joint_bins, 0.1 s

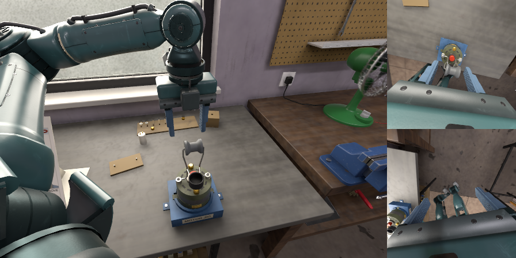R joints 109 65 -84 122 -71 105 -98, 351 -262 284, 1 0 -100, -37 -93 0, 110. L joints 116 60 -94 122 110 -100 -70, 358 235 282, 2 2 -100, 73 -69 0, 62. Torso joints 433. Base. Camera 101 47 524, 66 44 -61, 55 -83 0

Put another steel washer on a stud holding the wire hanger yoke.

128 128 128 128 128 128 128 255 125 136 124 125 116 128 121 55 129 128 128 128
